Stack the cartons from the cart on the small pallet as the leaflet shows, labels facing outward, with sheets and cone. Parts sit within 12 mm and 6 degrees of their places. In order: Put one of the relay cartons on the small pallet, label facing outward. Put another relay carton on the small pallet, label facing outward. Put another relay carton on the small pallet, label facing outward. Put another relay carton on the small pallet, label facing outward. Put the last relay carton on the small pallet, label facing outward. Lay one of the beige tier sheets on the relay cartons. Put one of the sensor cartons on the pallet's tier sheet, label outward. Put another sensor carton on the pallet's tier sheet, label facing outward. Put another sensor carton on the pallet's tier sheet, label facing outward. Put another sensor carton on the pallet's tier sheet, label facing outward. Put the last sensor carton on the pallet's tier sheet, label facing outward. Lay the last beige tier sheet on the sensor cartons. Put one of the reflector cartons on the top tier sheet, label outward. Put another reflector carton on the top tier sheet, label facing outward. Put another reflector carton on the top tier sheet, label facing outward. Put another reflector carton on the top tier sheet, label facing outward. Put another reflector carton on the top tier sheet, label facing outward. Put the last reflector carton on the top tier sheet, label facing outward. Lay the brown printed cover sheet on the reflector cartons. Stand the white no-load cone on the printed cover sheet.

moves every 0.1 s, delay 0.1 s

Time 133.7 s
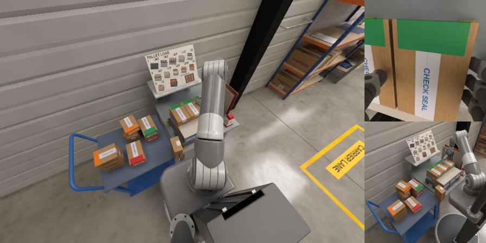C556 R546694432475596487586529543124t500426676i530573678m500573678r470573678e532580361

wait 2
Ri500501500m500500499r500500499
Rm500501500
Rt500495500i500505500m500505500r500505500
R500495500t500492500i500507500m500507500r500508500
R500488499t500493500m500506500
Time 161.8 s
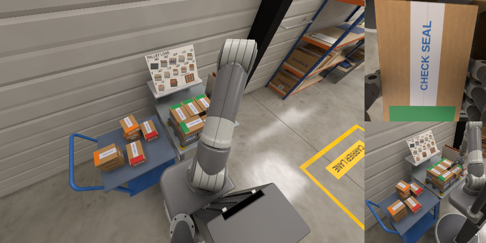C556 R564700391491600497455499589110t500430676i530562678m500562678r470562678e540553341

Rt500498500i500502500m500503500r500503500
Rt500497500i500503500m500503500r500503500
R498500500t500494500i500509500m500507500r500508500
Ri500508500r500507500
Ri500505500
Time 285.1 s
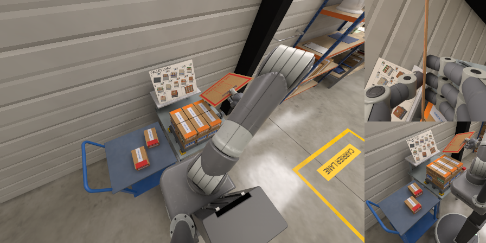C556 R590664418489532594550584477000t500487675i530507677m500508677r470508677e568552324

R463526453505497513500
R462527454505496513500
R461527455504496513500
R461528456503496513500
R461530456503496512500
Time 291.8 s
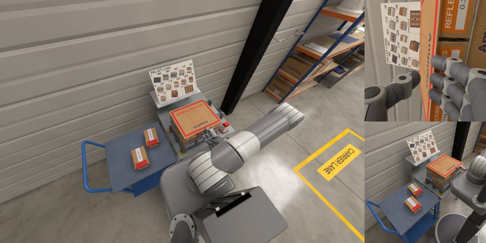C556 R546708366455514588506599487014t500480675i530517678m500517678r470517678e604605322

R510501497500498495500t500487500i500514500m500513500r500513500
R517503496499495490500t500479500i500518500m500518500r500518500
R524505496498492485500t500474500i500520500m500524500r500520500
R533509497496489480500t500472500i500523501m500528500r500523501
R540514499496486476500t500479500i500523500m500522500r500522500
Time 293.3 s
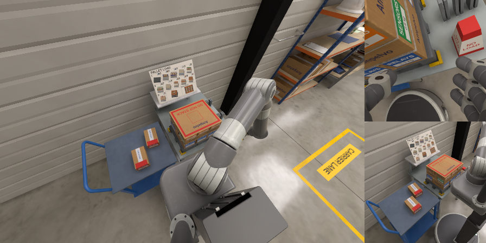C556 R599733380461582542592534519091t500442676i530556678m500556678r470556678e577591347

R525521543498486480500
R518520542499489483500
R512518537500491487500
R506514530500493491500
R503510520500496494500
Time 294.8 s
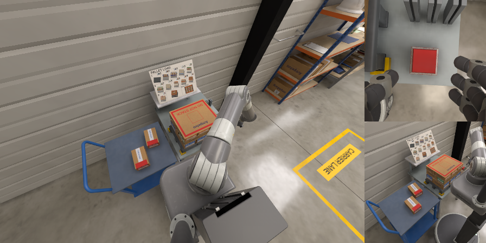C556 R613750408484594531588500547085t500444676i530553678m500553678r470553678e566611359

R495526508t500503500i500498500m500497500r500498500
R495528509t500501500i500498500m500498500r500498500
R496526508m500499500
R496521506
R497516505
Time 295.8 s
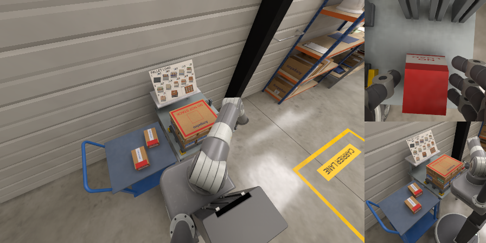C556 R610770414483594530588500547075t500450676i530548678m500548678r470548678e566630359

Ri500488500m500488500r500493500
Rt500502500i500501500m500500499r500499500
Rt500505498i500501499m500501499r500499499
R499500500i500502499
Rt500507499i500498500m500497500r500497500
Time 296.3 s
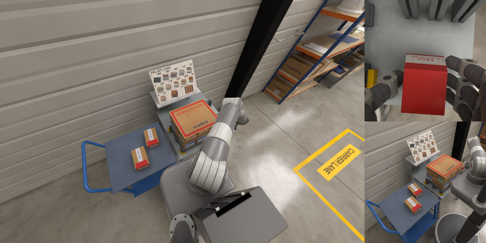C556 R610770414484594531588500547062t500455676i530540678m500541678r470542678e566630359

R500499500i500497500r500495500
hold
R500497500e494500503
R500495500e495498503
R500493500e498495502
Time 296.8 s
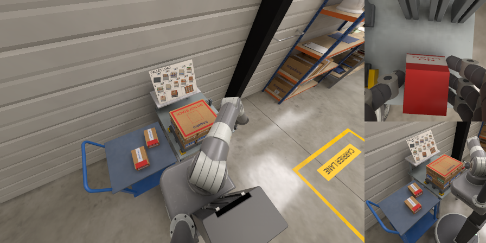C556 R609769414484594531588500547061t500456676i530540678m500541678r470542678e565630359

R500492500e499490500
R499490500
R499490500
R500492500
R500495500
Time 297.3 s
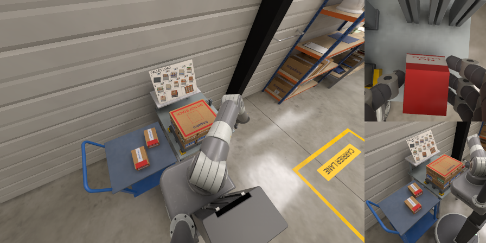C556 R609764414484594531588500547061t500456676i530540678m500541678r470542678e565625360

hold
hold
hold
R500495500
R500488500
R500477500
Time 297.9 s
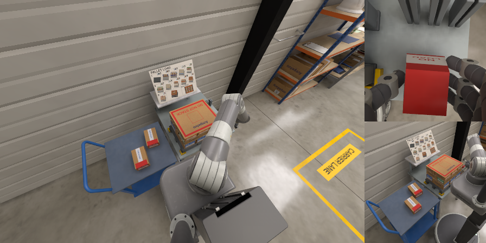C556 R609763414484594531588500547061t500456676i530540678m500541678r470542678e565623360

R500468499
R500458500499500500500
R500451500
R500447500
R500446500e487461497
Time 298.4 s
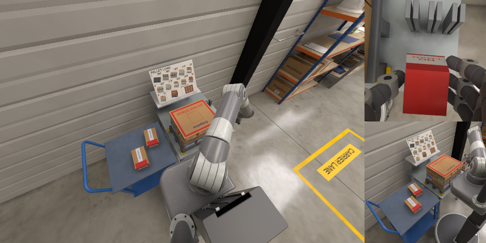C556 R609744414484594531588500547061t500456676i530540678m500541678r470542678e561606360

R500446500e486463496
R499446500e486464494
R497446500
R492447499
R481450498
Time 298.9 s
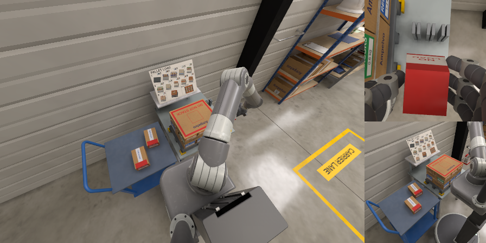C556 R609717414484594531588499547061t500456676i530540678m500541678r470542678e554585357

R467456497
R452466495
R442476493500499500500
R436487493e459471487
R434495492e459478488
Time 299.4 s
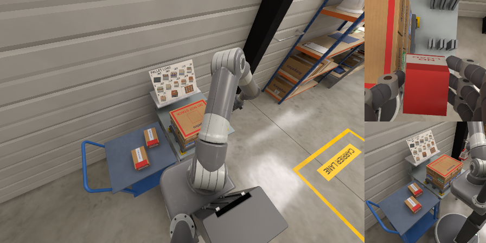C556 R589693411484594531588499547061t500456676i530540678m500541678r470542678e537563350

R433499492
R433500492
R433500492
R434500493
R440501493
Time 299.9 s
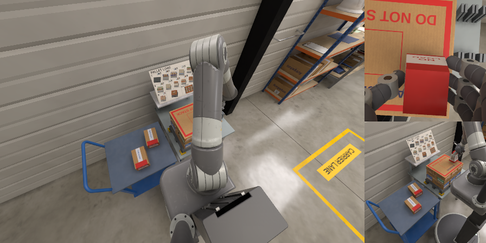C556 R552692407484594531588499548061t500456676i530540678m500541678r470542678e517552342

R449503494
R463509495500499501500
R476514497
R487514499
R496509500
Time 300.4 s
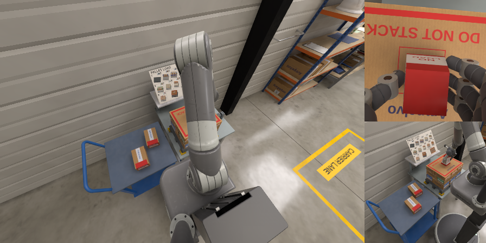C556 R528695405484594531588499548061t500456676i530540678m500541678r470542678e506549338

hold
R501501500
hold
hold
Rt500504500i500498500m500498500r500497500
Rt500501500i500499500m500499500r500499500
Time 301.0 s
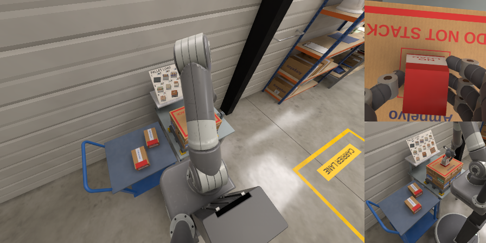C556 R527698404483594531588500548063t500455676i530540678m500541678r470542679e506550339

Rt500499500i500501500m500501500r500501500
Rt500498500i500503500m500502500r500502500
Rt500497500i500504500m500504500r500504500
Rt500496500i500505500m500505500r500505500
R500500500t500489500i500512500m500511500r500510500
Rt500491500i500510500
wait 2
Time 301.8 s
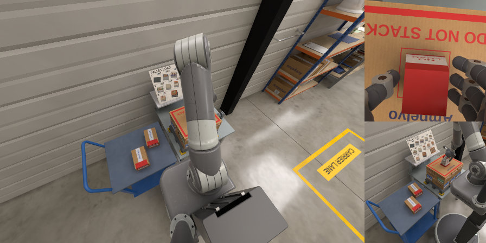C556 R527698404483594531588500548083t500446676i530552678m500552678r470552679e506551339

R500499500t500496500i500504500m500504500r500504500
R500496499t500493500i500508500m500508500r500508500
R501492497t500493500m500507500
R503484494
R504476491
R505467489
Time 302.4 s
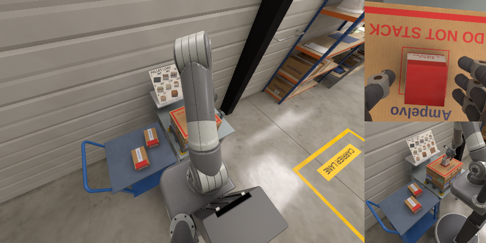C556 R527694403483594531588500548098t500438676i530560678m500560678r470560679e507548336

R506462489
R505459491500500499500e498478467
R504458493e498480466
R502457495e500482466
R502458498
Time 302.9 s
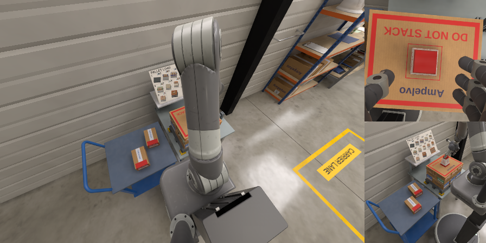C556 R530673398484593532588499548100t500438676i530561678m500560678r470561679e507536319

R501463500
R500470500
R500479501
R500488501
R500495501
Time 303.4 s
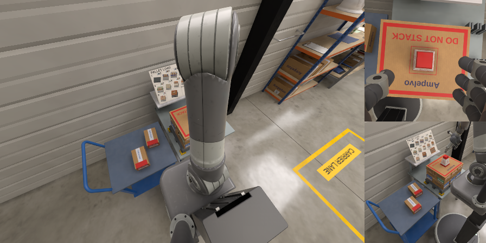C556 R530655397484594532588499548100t500438676i530561678m500560678r470561679e509529305

hold
hold
hold
R500499500
hold
hold
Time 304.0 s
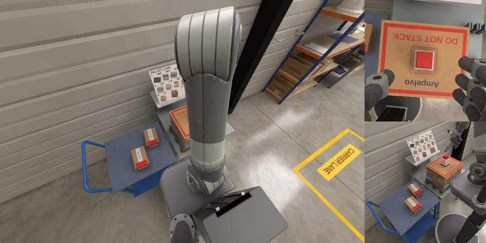C556 R530654397484594531588499548100t500438676i530561678m500560678r470561679e509529304

hold
hold
hold
hold
hold
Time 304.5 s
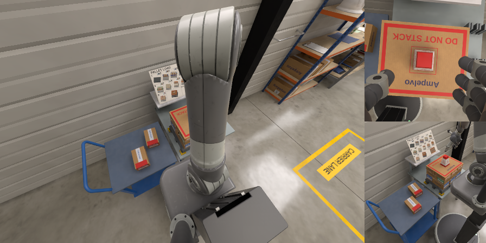C556 R530654397484594531588499548100t500438676i530561678m500560678r470561679e509529304

hold
hold
hold
hold
hold
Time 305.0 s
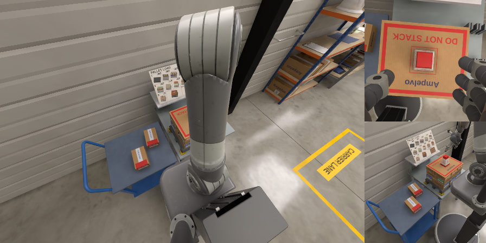C556 R530654397484594531588499548100t500438676i530561678m500560678r470561679e509529304

done
